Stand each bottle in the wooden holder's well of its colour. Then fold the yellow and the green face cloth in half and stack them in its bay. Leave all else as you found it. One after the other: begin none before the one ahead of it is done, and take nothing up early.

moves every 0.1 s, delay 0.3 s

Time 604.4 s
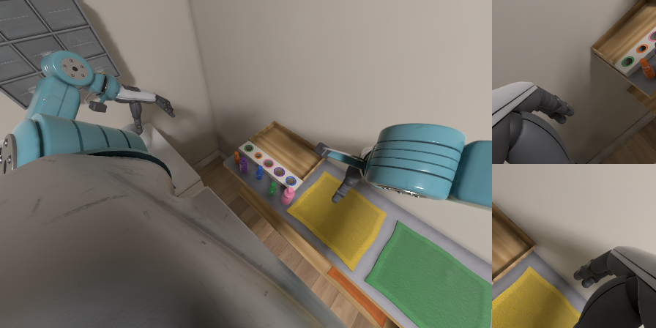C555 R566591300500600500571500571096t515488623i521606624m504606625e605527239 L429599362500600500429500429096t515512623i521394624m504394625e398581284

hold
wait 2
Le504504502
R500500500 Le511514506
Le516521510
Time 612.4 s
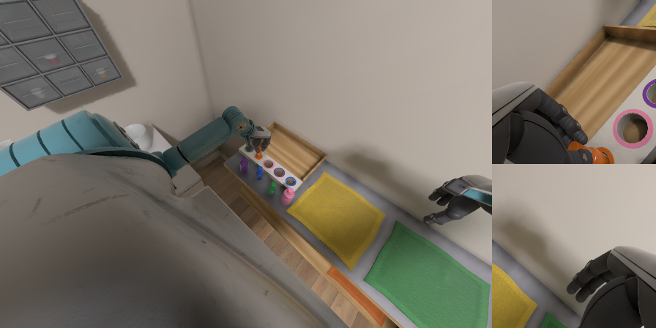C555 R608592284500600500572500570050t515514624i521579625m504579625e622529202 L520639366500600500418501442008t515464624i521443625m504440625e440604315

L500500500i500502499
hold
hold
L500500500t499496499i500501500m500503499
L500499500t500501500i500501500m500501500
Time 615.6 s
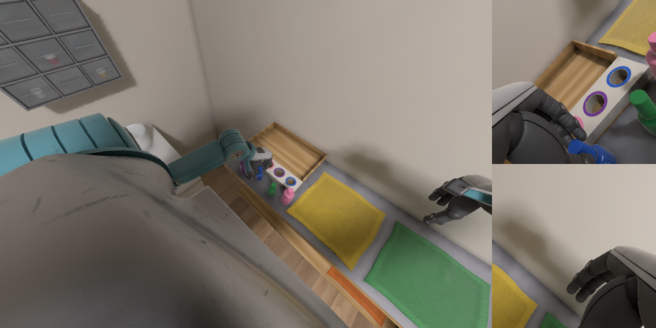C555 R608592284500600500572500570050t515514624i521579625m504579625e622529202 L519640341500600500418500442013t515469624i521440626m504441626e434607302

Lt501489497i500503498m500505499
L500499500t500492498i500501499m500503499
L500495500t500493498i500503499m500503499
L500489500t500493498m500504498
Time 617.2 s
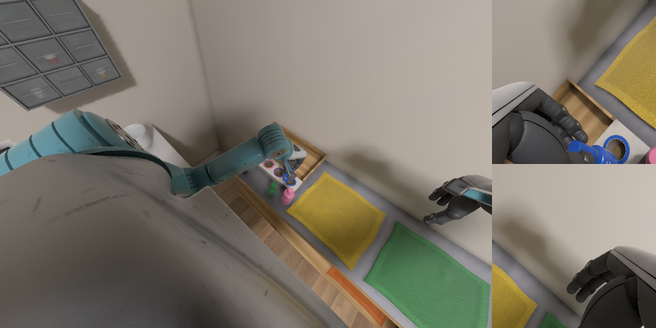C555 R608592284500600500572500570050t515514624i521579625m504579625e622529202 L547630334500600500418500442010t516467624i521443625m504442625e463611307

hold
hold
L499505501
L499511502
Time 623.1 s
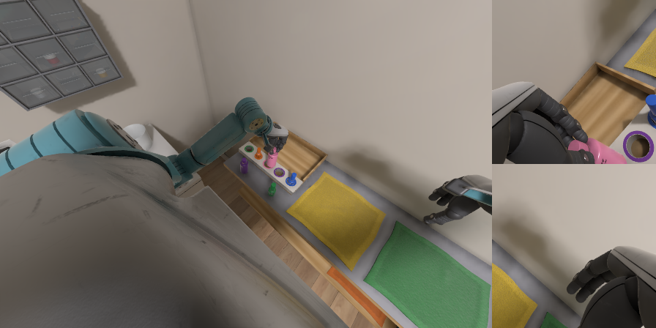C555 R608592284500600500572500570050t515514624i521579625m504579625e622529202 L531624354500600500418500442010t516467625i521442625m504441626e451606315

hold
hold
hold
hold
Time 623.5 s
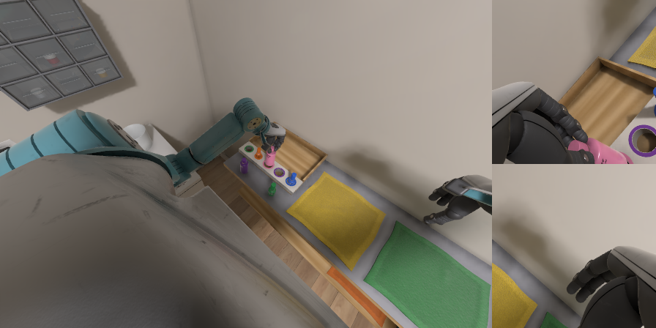C555 R608592284500600500572500570050t515514624i521579625m504579625e622529202 L530625355500600500418500442010t515466625i521442625m504441626e450606314

L501500499
hold
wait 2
L499505502
L498510504
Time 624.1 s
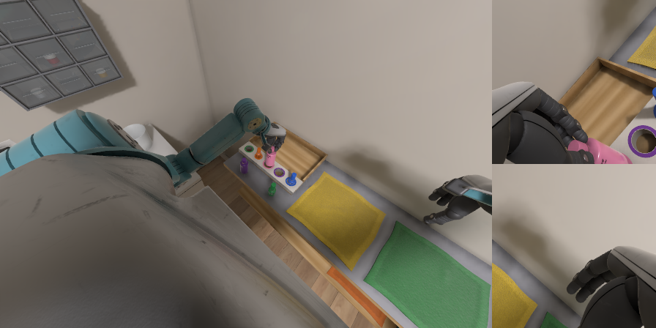C555 R608592284500600500572500570050t515514624i521579625m504579625e622529202 L531625354500600500418500442010t515466625i521442625m504441626e450607314

L498514504
L499515502
L500515500
L500512499
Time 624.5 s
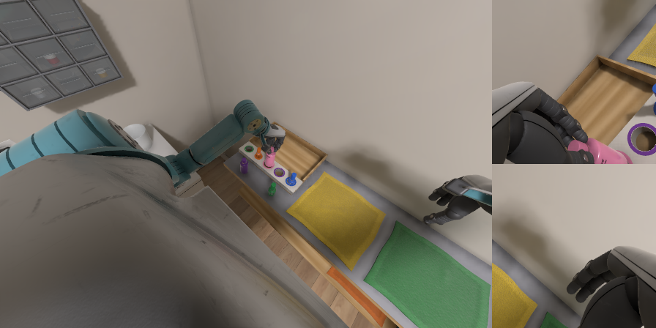C555 R608592284500600500572500570050t515514624i521579625m504579625e622529202 L530628356500600500418500442010t515466625i521442625m504441626e449607313

L500507500
hold
hold
L499501500
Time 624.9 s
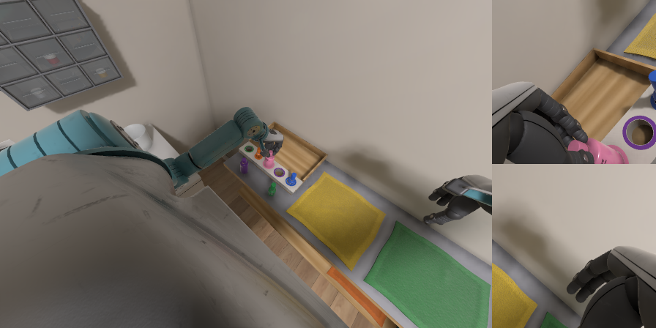C555 R608592284500600500572500570050t515514624i521579625m504579625e622529202 L530633356500600500418500442010t515466625i521442625m504441626e449608312

L499500500
hold
L500500501
hold
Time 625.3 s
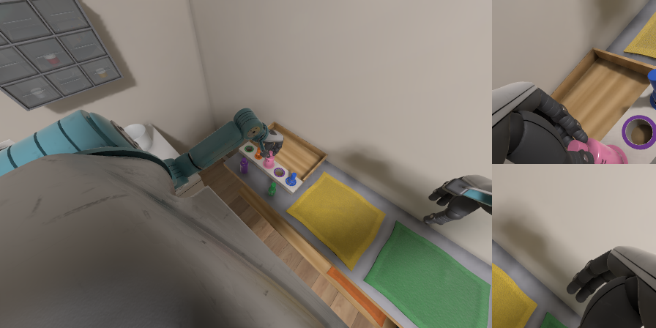C555 R608592284500600500572500570050t515514624i521579625m504579625e622529202 L530634356500600500418500442010t515466624i521442625m504441626e449608312

L500500500t498489497i500506498
Lt499491498i500505499m500505498
L500499500t500497499i500502499m500502499
Lt501500500i500499500m500499500
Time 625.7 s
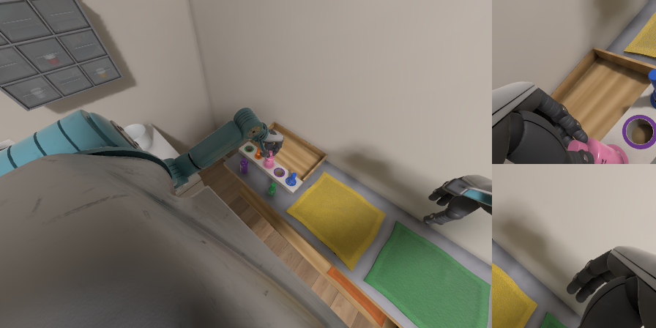C555 R608592284500600500572500570050t515514624i521579625m504579625e622529202 L530633356500600500418500442010t515466625i521442625m504441626e449608312

Lt500501500i500498500m500499500
L500498500t500501500i500498500m500498500
L500493500t500502500i499497500m500498500
L500487498t500505499i499494500m500493499
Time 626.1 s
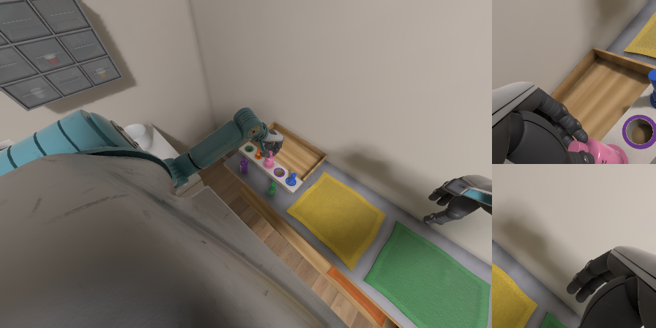C555 R608592284500600500572500570050t515514624i521579625m504579625e622529202 L530633356500600500418500442013t515468625i522441626m504439627e449608312

L500486486t500508499i500491500m500491499
L501489471m500493499
L502498457t500503500
L502505450
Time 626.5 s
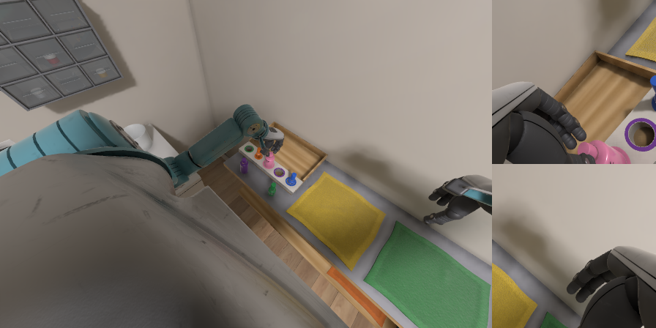C555 R608592284500600500572500570050t515514624i521579625m504579625e622529202 L530629353500600500418500442024t515473624i521435625m504433626e449607312

L502509449m500501500
L502509455m500501500
L501506467
L501504479
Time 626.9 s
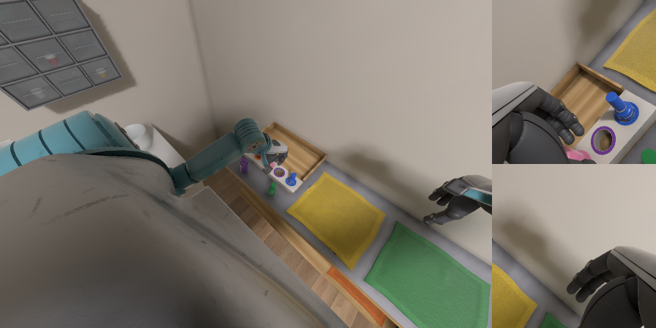C555 R608592284500600500572500570050t515514624i521579625m504579625e622529202 L531629336500600500418500442031t515476624i521431625m504430625e447610306

L501502491
L500501497
L500500500
hold
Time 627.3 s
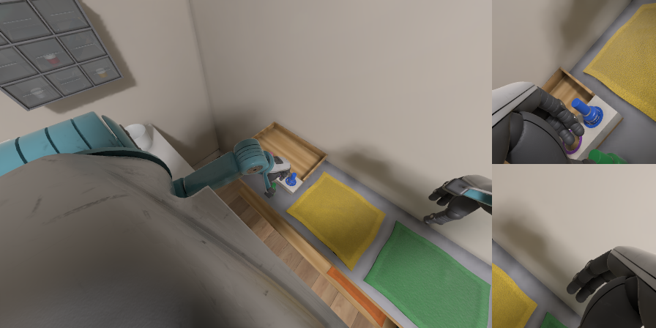C555 R608592284500600500572500570050t515514624i521579625m504579625e622529202 L531632324500600500418500442030t515476624i521431625m504431625e446613296

hold
hold
L500500501
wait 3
L499504500
L499508499
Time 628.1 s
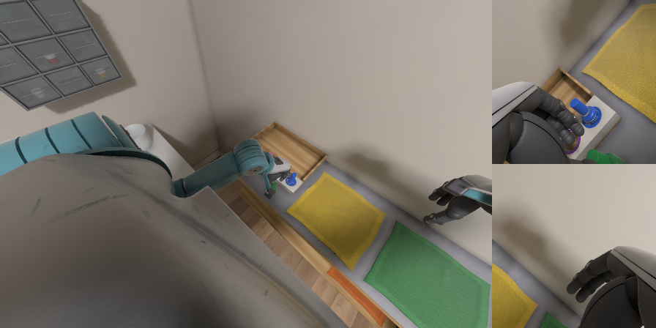C555 R608592284500600500572500570050t515514624i521579625m504579625e622529202 L531632324500600500418500442030t515476624i521431625m504431625e446613297

L499514498
L499517498t500498500i500503500m500503500
L499516499t500495500i500505500m500505500
L500511500i500505500m500505500
L500506500t500496500i500506500m500505500
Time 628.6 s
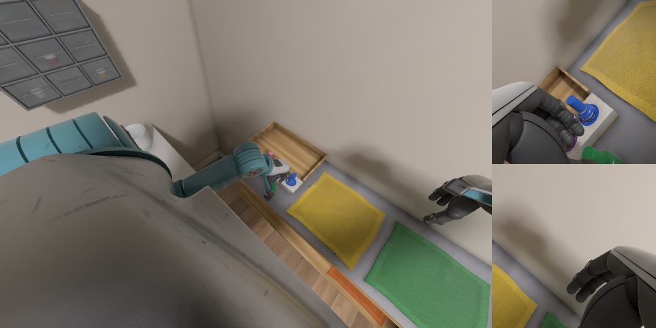C555 R608592284500600500572500570050t515514624i521579625m504579625e622529202 L531635323500600500418500442030t515476624i521431625m504431625e445613295

Lt500496500i500505500m500505500
Lt500496500i500506500m500505500
Lt500496500i500506500m500506500
Lt500496500i500506500m500506500
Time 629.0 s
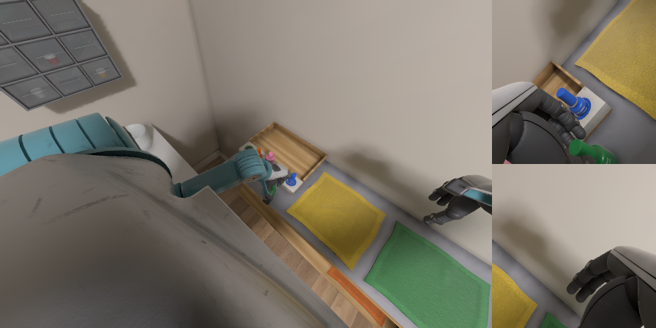C555 R608592284500600500572500570050t515514624i521579625m504579625e622529202 L531640323500600500418500442020t515471624i521436626m504436625e443613294

Lt500499499i500502499m500501499
Lt500494498i499503498m500501498
Lt501490497i499505498m500501498
L500499500t501488497i499506498m500503499
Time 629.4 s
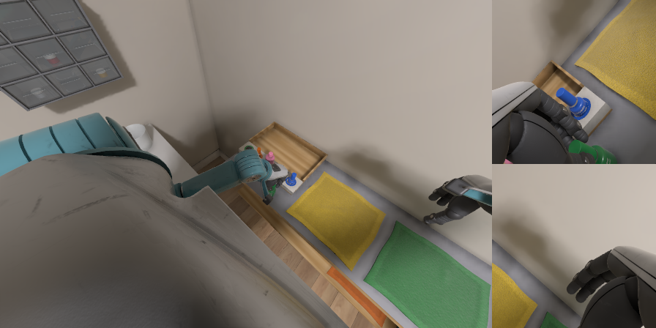C555 R608592284500600500572500570050t515514624i521579625m504579625e622529202 L531640323500600500418500442012t515469625i521443626m504442626e443613294

L500494500t501490497
L500486500i500507497
L499473502m501504498
L498463505
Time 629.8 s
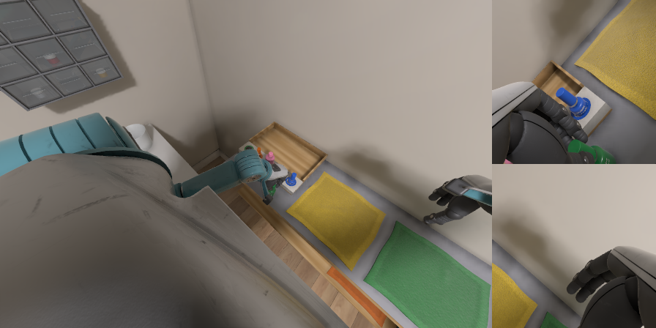C555 R608592284500600500572500570050t515514624i521579625m504579625e622529202 L531640323500600500418500442011t515467624i521442626m504441625e443613293

L493465519
L486473535
L482482545
L481489548
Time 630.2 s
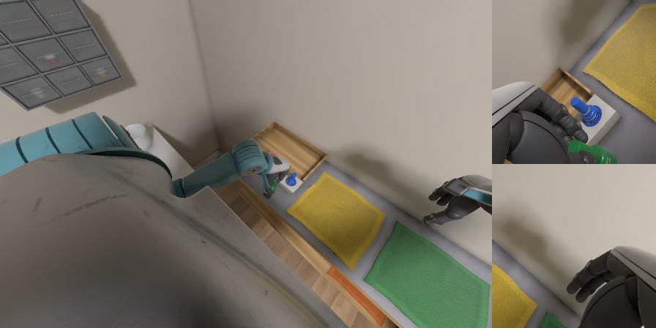C555 R608592284500600500572500570050t515514624i521579625m504579625e622529202 L530628325501600500418501442010t516467624i521443625m504442625e447612300

L481491549
L481491550e492487519
L480492550e494487518
L480493549
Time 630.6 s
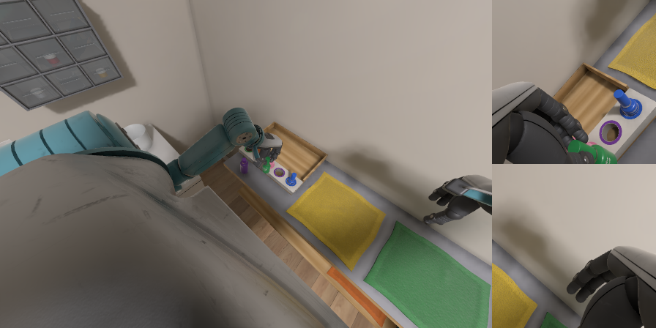C555 R608592284500600500572500570050t515514624i521579625m504579625e622529202 L523621341500600500418500442010t516467624i522443625m504442625e444608308

L481496549
L483503545
L488519530
L494533514
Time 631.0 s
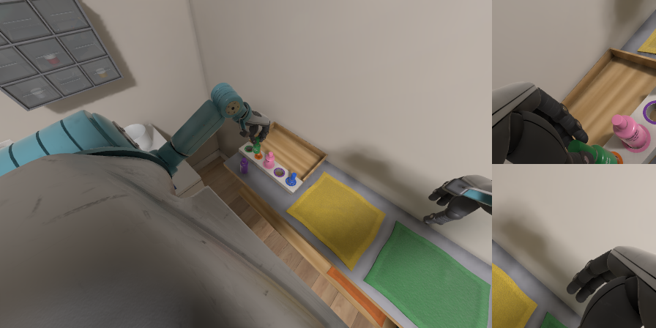C555 R608592284500600500572500570050t515514624i521579625m504579625e622529202 L515618363500600500418500442010t516467624i522443625m504442625e440602316

L498531504
L500520500
L500509500
hold
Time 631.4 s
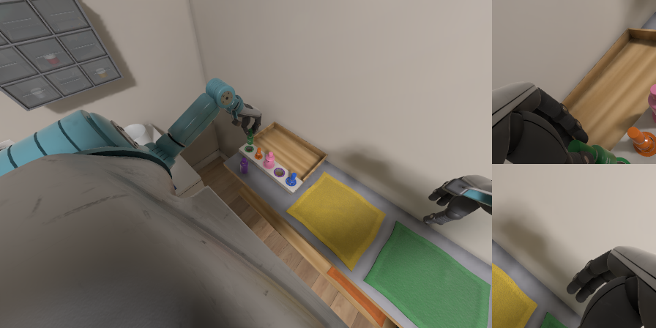C555 R608592284500600500572500570050t515514624i521579625m504579625e622529202 L510625376500600500418500442010t516467624i521443625m504442625e439600319

L500501499
hold
hold
hold
